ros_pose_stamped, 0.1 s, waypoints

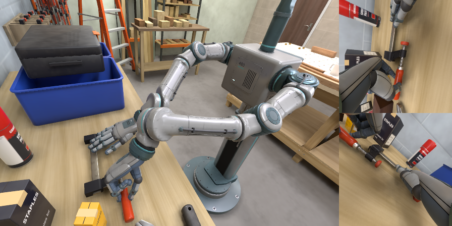R 754 62 -21, 22 0 -98, 98 -4 22, 26, tips 55 104 75, 27 141 91, 5 149 97, -18 142 92, -40 120 81. L 780 259 22, 7 53 -84, -89 42 19, 0, tips 17 -38 120, 15 -68 122, 7 -32 70, -8 -28 65, -17 -31 56. Camera 801 469 470, -40 -68 -61, -89 44 9
right_pose: {position: {x: 0.7542, y: 0.0624, z: -0.0215}, orientation: {x: 0.717, y: 0.689, z: 0.077, w: 0.076}}
right_gripper: {position: 0.0265}
right_thumb: {thumb_x: 0.0550, thumb_y: 0.1039, thumb_z: 0.0745}
right_index: {index_x: 0.0270, index_y: 0.1412, index_z: 0.0911}
right_middle: {middle_x: 0.0046, middle_y: 0.1495, middle_z: 0.0972}
right_ring: {ring_x: -0.0177, ring_y: 0.1424, ring_z: 0.0918}
right_little: {little_x: -0.0399, little_y: 0.1202, little_z: 0.0813}
left_pose: {position: {x: 0.7803, y: 0.2590, z: 0.0217}, orientation: {x: -0.491, y: 0.824, z: 0.221, w: 0.173}}
left_gripper: {position: 0.0000}
left_thumb: {thumb_x: 0.0171, thumb_y: -0.0381, thumb_z: 0.1199}
left_index: {index_x: 0.0150, index_y: -0.0681, index_z: 0.1225}
left_middle: {middle_x: 0.0071, middle_y: -0.0324, middle_z: 0.0700}
left_ring: {ring_x: -0.0079, ring_y: -0.0283, ring_z: 0.0648}
left_little: {little_x: -0.0165, little_y: -0.0313, little_z: 0.0565}

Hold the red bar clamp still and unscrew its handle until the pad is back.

right_pose: {position: {x: 0.7523, y: 0.0623, z: -0.0261}, orientation: {x: 0.721, y: 0.687, z: 0.069, w: 0.066}}
right_gripper: {position: 0.0225}
right_thumb: {thumb_x: 0.0551, thumb_y: 0.1038, thumb_z: 0.0744}
right_index: {index_x: 0.0269, index_y: 0.1410, index_z: 0.0906}
right_middle: {middle_x: 0.0046, middle_y: 0.1415, middle_z: 0.1062}
right_ring: {ring_x: -0.0177, ring_y: 0.1425, ring_z: 0.0919}
right_little: {little_x: -0.0392, little_y: 0.1207, little_z: 0.0809}
left_pose: {position: {x: 0.7807, y: 0.2613, z: 0.0189}, orientation: {x: -0.490, y: 0.824, z: 0.228, w: 0.170}}
left_thumb: {thumb_x: 0.0172, thumb_y: -0.0360, thumb_z: 0.1199}
left_index: {index_x: 0.0149, index_y: -0.0705, index_z: 0.1225}
left_middle: {middle_x: 0.0071, middle_y: -0.0324, middle_z: 0.0698}
left_ring: {ring_x: -0.0079, ring_y: -0.0283, ring_z: 0.0658}
left_little: {little_x: -0.0160, little_y: -0.0312, little_z: 0.0572}
